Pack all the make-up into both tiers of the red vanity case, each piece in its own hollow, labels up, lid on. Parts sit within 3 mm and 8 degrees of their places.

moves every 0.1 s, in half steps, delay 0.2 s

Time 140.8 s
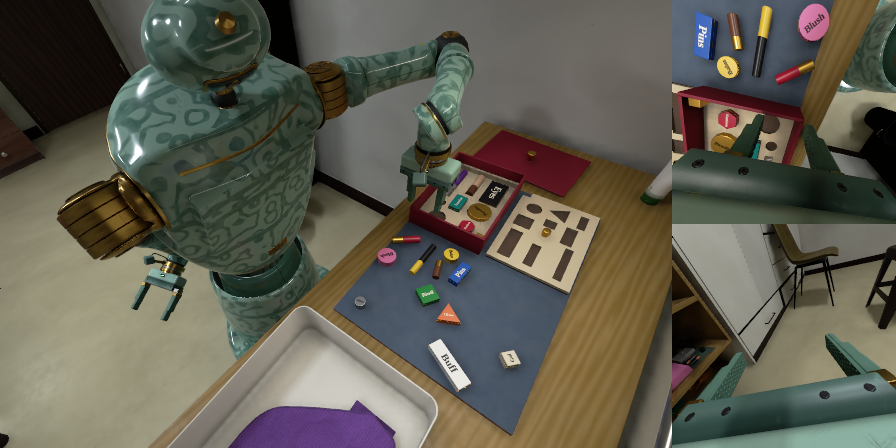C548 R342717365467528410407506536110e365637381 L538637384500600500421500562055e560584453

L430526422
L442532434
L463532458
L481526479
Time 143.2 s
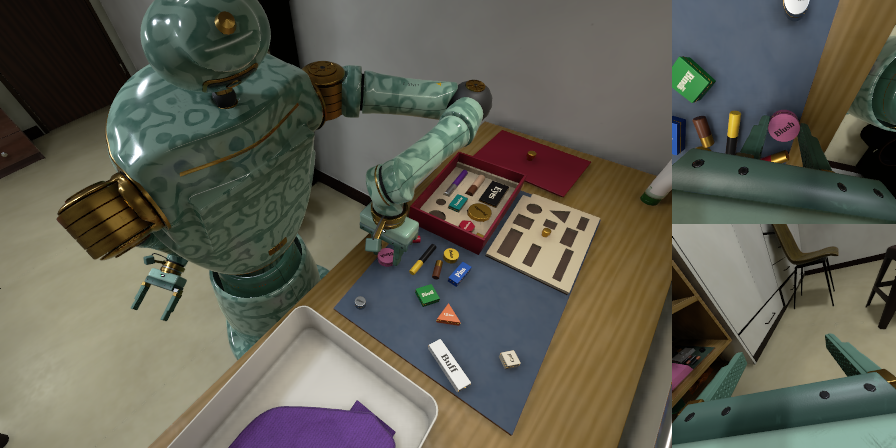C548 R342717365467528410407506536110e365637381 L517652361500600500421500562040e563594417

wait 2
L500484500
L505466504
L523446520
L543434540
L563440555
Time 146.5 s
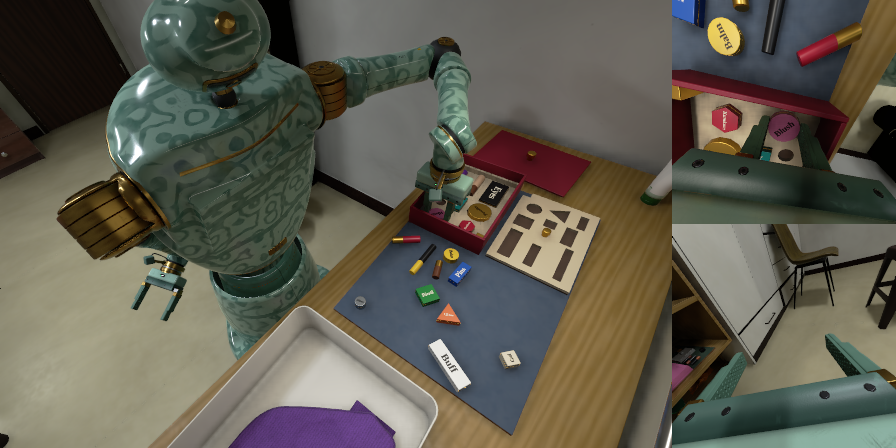C548 R342717365467528410407506536110e365637381 L550651390501600500422500562040e557588461

L500500500500500500508
L500496500
L498482501
L497464500
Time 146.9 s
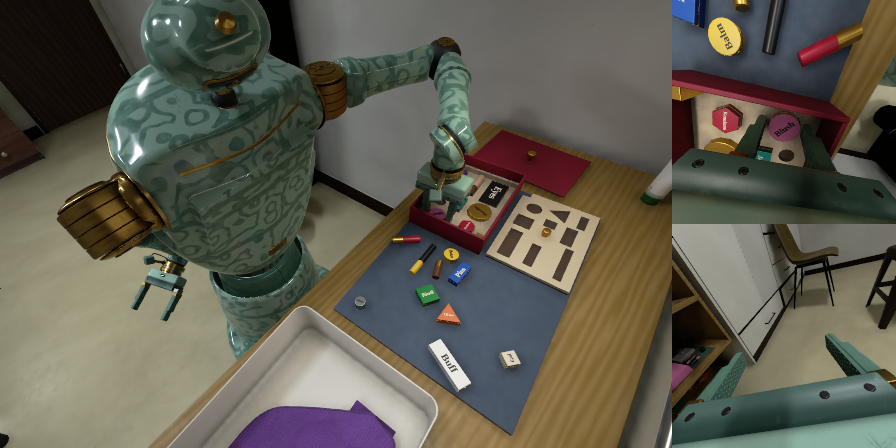C548 R342717365467528410407506536110e365637381 L550651390500600500422500562048e557588461

L491442492500498500500
L481430479500494500500
L459444453500486500500
L441468430500480500500
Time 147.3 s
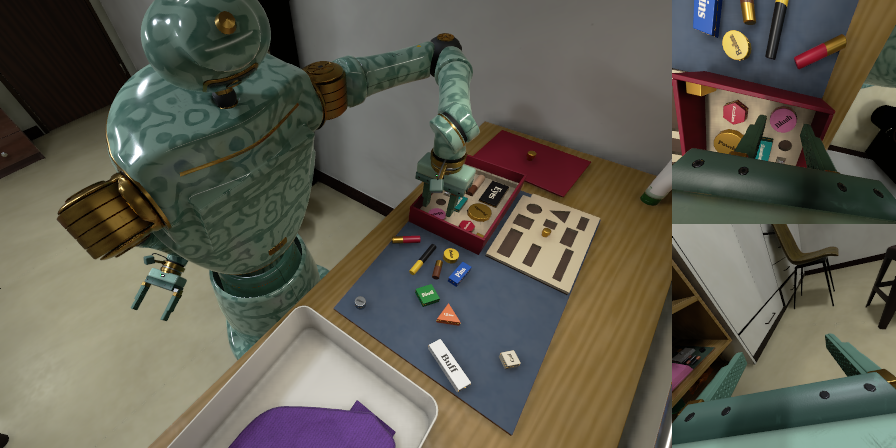C548 R342717365467528410407506536110e365637381 L549643388501600500421501562048e557586461

L428490416501478502500e532496384
L426504413501478502500
L424512412500478500500
L423516410497476500500
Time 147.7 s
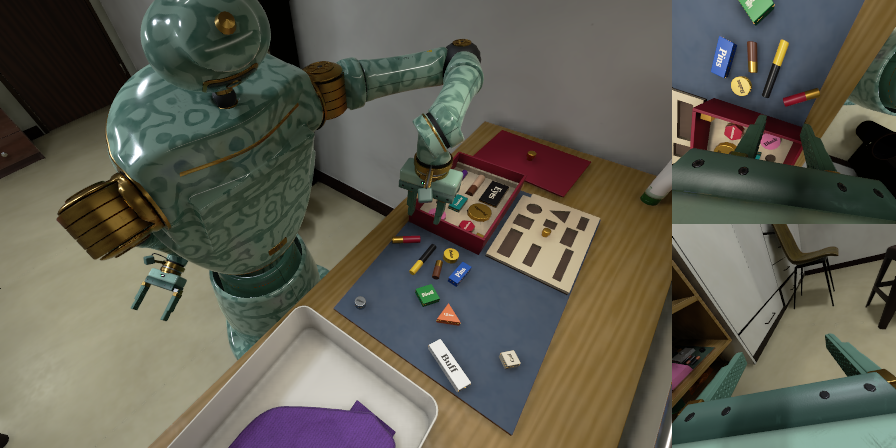C548 R342717365467528410407506536110e365637381 L536637374500600501414500550048e562584444

L423516413497476500500
L424516415498476501500
L424518412498476501500
L424520412498478501500
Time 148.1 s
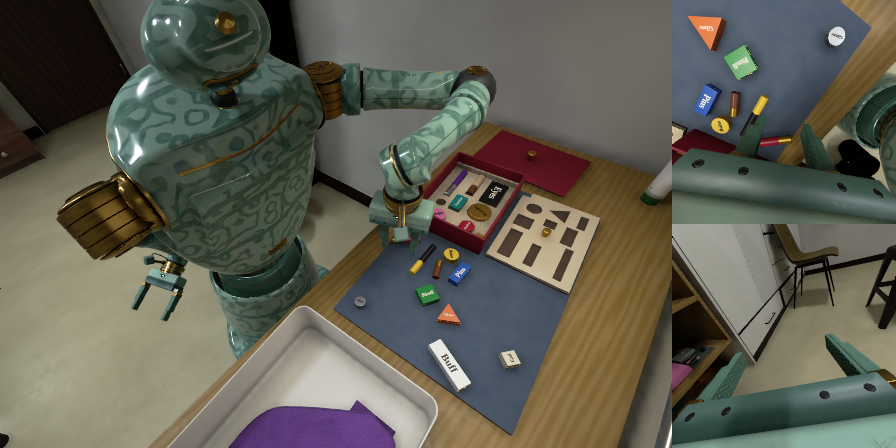C548 R342717365467528410407506536110e365637381 L518640354500600500406500533048e562588411

L432522418497480500500
L441522430497482500500
L459520451497486500500
L475516471498492501500
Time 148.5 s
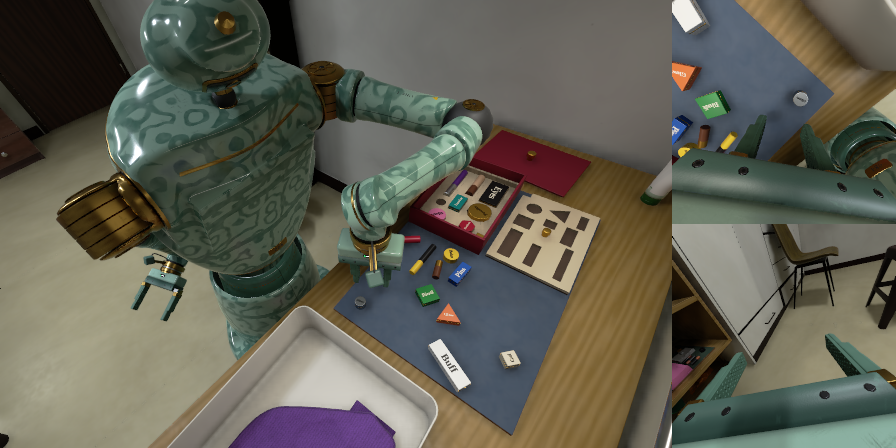C548 R342717365467528410407506536110e365637381 L505644339500600500402500520048e556592394

L490510487
hold
hold
hold
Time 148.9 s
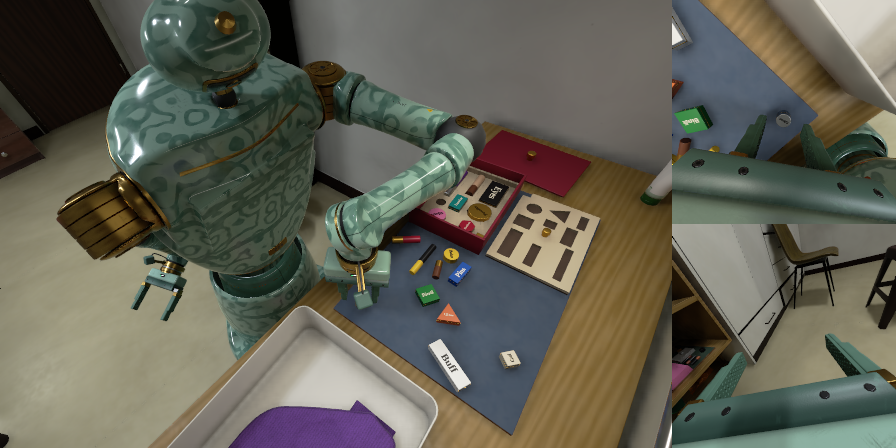C548 R342717365467528410407506536110e365637381 L500647333500600500401500515048e551595385

L500510500
L500520500
L500526500
L500524500
L500516500
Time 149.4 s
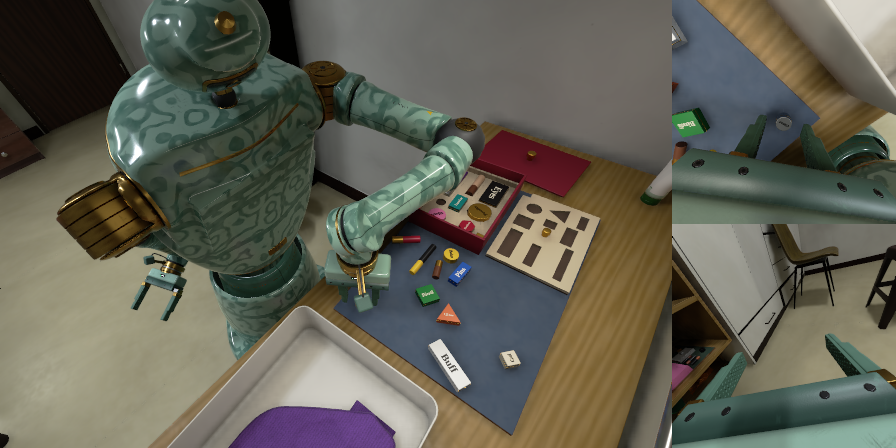C548 R342717365467528410407506536110e365637381 L500650333500600500401500515048e551597386

hold
hold
hold
L498500501500500500469
hold
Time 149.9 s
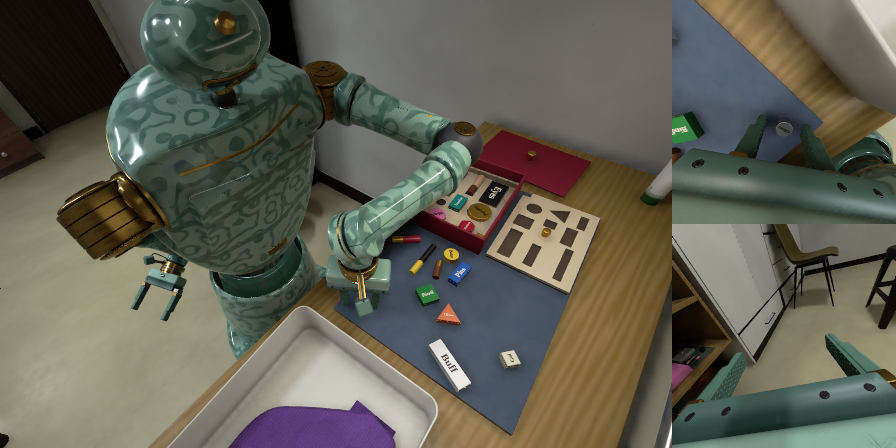C548 R342717365467528410407506536110e365637381 L501652333500600500401500515048e551598386

hold
L500498500
hold
L500498500500500500494
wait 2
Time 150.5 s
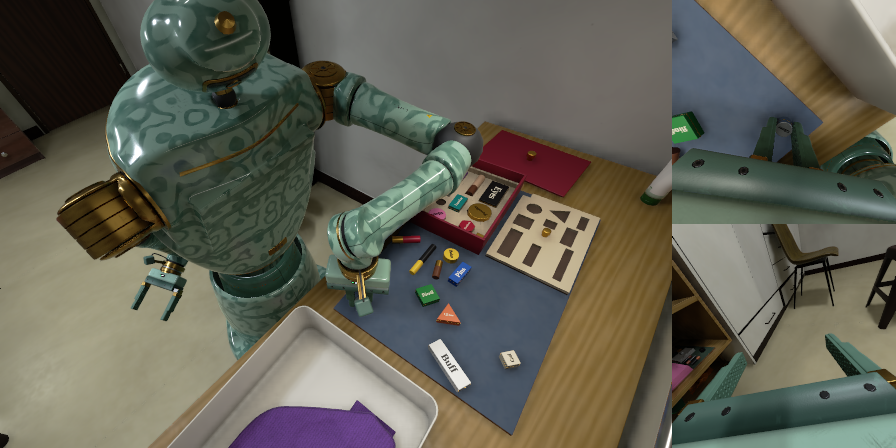C548 R342717365467528410407506536110e365637381 L500652333500600500401500515021e551598386

L504486502499498498500
L513470507499494498500
L537458522500486500500
L561454536501476502500
L578460549500470500500
L584468557502466499500e537488588
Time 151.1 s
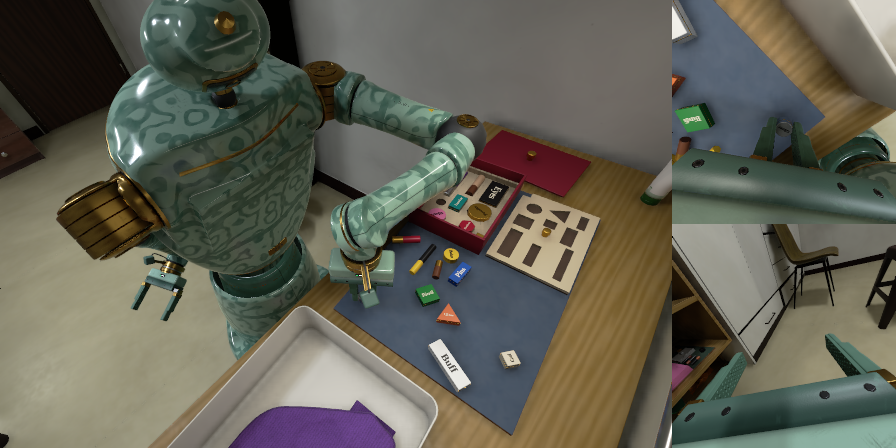C548 R342717365467528410407506536110e365637381 L504647335500600499401500510021e553595389

L584478564502464499500
L582484571502464499500
L579486576500464500500
L574486579501464502500
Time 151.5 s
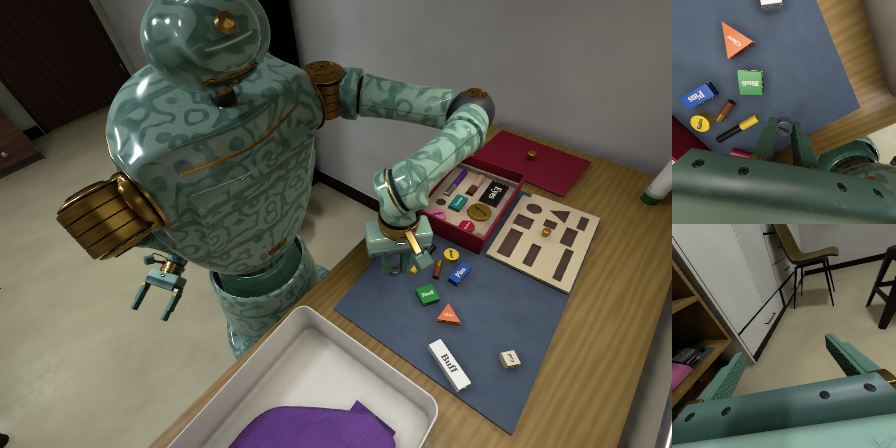C548 R342717365467528410407506536110e365637381 L521640346500600499401500487021e561592407

L568486582503464500500
L564486587502464499500
L557486590502464499500
L553486595500464500500
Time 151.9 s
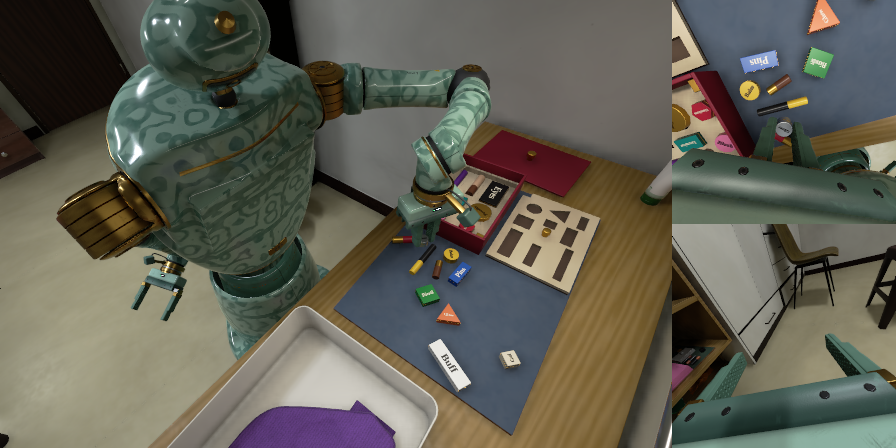C548 R342717365467528410407506536110e365637381 L538637364500600499409499459021e564590435

L546490599500464500500
L541496599502464499500
L534508597503466500500
L528522592501468502500
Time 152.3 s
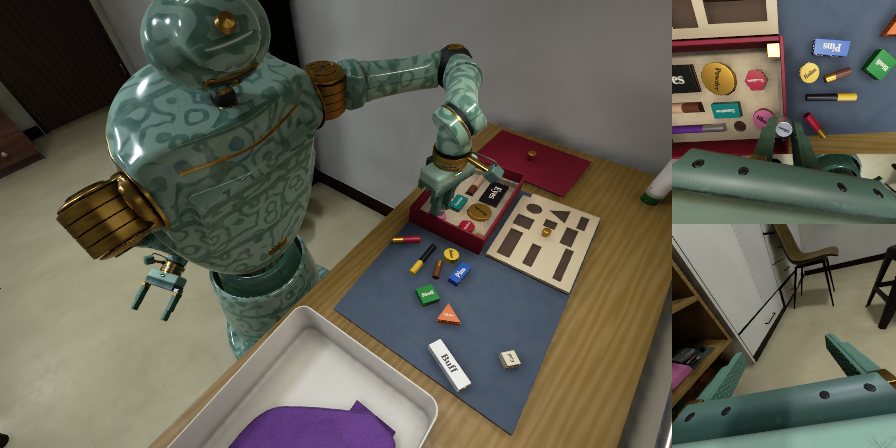C548 R342717365467528410407506536110e365637381 L548635382500600498421499439021e560588454

L518542569500476500500
L509554538500486500500
L504550515
L501534504
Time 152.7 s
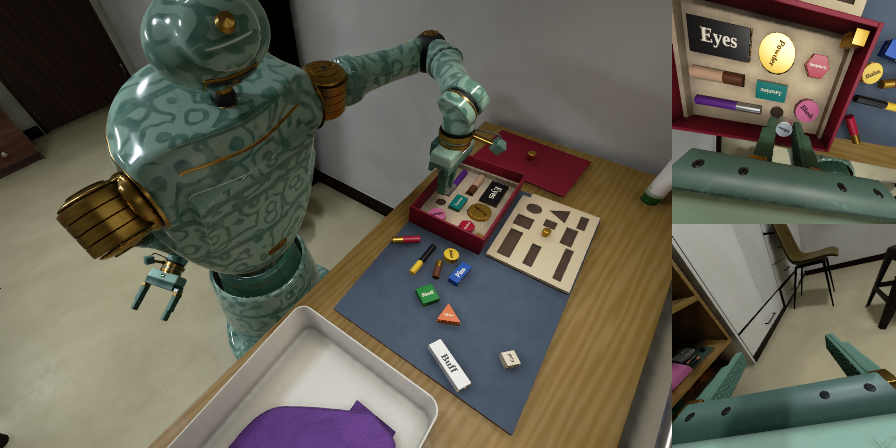C548 R342717365467528410407506536110e365637381 L554639400500600499436499423021e550587473

L498516501
hold
hold
hold
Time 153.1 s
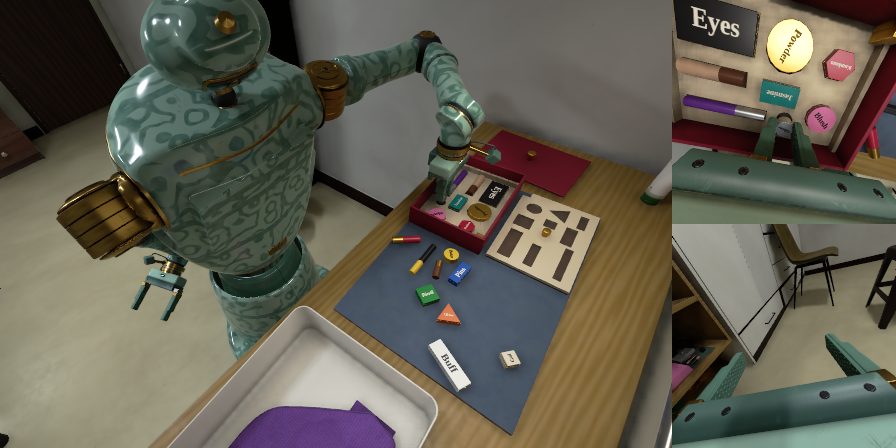C548 R342717365467528410407506536110e365637381 L555647402500600499438499422021e548589475

L502504499
L502508499
L502514499
L500516500
L498514501
